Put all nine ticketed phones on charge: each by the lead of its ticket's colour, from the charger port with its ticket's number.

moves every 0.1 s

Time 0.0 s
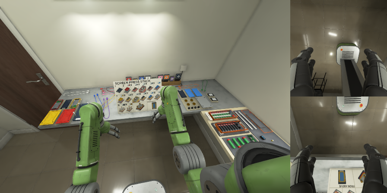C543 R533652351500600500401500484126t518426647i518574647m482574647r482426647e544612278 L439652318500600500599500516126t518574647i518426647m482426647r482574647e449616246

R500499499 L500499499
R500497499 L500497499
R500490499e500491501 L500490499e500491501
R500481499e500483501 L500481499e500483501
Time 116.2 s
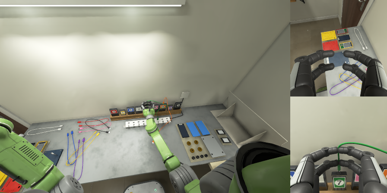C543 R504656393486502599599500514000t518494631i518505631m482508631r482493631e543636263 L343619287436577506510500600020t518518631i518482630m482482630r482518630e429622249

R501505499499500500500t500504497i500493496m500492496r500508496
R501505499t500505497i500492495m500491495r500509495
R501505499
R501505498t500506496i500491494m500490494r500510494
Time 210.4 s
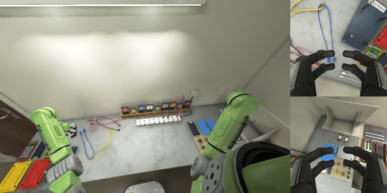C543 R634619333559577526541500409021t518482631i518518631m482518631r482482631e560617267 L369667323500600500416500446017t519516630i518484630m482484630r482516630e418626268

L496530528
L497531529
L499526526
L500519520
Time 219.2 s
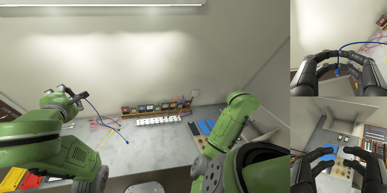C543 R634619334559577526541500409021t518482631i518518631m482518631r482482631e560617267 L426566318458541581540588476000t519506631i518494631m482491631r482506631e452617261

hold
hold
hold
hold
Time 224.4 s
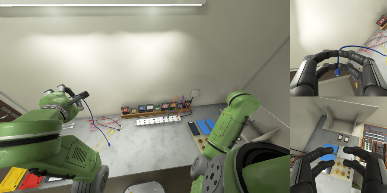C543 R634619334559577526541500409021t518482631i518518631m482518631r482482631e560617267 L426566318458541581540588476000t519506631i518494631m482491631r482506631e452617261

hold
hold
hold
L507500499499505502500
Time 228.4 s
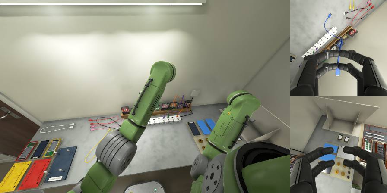C543 R634619333559577526541500409021t518482631i518518631m482518631r482482631e560616267 L504603352480591535419464547000t519506631i518495631m482491631r482506631e479583275

L508518493511515525500
L503517495512514525500
L499516498512514525500
L495514500512514525500
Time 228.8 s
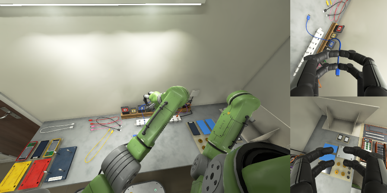C543 R633619333559577526541500409021t518482631i518518631m482518631r482482631e560616267 L505611352457570557453429552000t519506631i518495631m482491631r482506631e481594267

L493513502512513525500
L491512505512513525500
L491511507511513526500
L491509509510513527500
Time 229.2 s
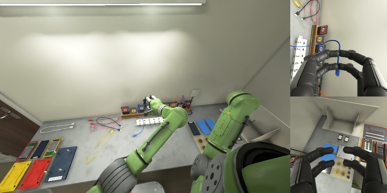C543 R634619333559577526541500409021t518482631i518518631m482518631r482482631e560616267 L502615355449542575492411545000t519506631i518495631m482491631r482506631e478605259

L492509511509512527500
L493508513508511528500
L495509515507511528500
L496509516506511528500
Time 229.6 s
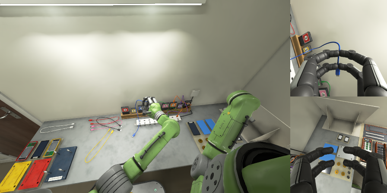C543 R634619333559577526541500409021t518482631i518518631m482518631r482482631e560616267 L500617362451514586535412534000t519506631i518495631m482491631r482506631e474613256

L496511517504511528500
L495512518503510529500
L494514520502509530500
L492516524500509530500
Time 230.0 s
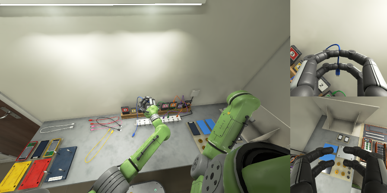C543 R634619333559577526541500409021t518482631i518518631m482518631r482482631e560616267 L499622371462493592571434524000t519506631i518495631m482491631r482506631e471618256

L491519527498508529500
L489522529496507529500
L487525529495507529500
L487527528494507529500
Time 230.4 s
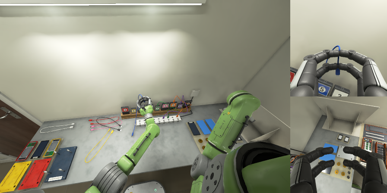C543 R634619333559577526541500409021t518482631i518518631m482518631r482482631e560616267 L495632383476486596594471519000t519506631i518495631m482491631r482506631e468622260

L488528525494506528500
L492526520496505522500
L495523515497504515500
L497519509499502507500
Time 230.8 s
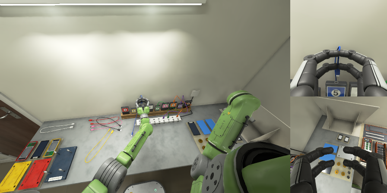C543 R634619333559577526541500409021t518482631i518518631m482518631r482482631e560616267 L493643391487486598599499513000t519506631i518495631m482491631r482506631e467624265

L498514505
L498509501500500500500
hold
hold
hold
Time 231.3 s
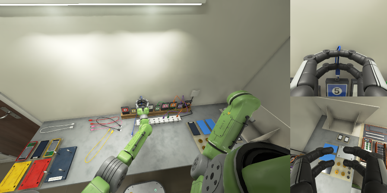C543 R634619333559577526541500409021t518482631i518518631m482518631r482482631e560616267 L492646392487486598599500513000t519506631i518495631m482491631r482506631e467626267

hold
hold
L499499500
L499498500
hold
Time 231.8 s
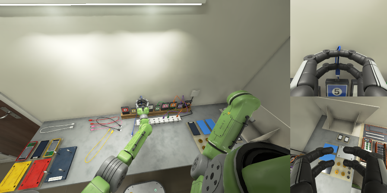C543 R634619333559577526541500409021t518482631i518518631m482518631r482482631e560616267 L492646392487486598599500513000t519506631i518495631m482491631r482506631e467625267

hold
hold
L499501498
L499503498499500500500
L499504498
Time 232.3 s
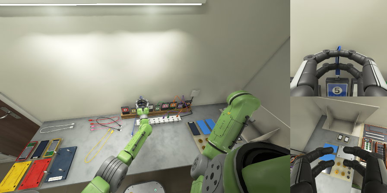C543 R634619333559577526541500409021t518482631i518518631m482518631r482482631e560616267 L492647392487487598599500513000t519506631i518495631m482491631r482506631e467626267

L499504498
L498504498
L499503498500499499500
L499502499
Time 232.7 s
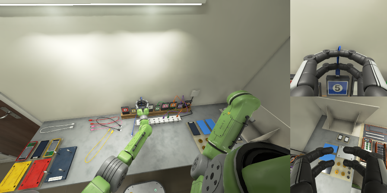C543 R634619333559577526541500409021t518482631i518518631m482518631r482482631e560616267 L492649392486488598599499514000t519506631i518495631m482491631r482506631e468626267

L499503499500500500500
L499504498
L498505498
L498507498
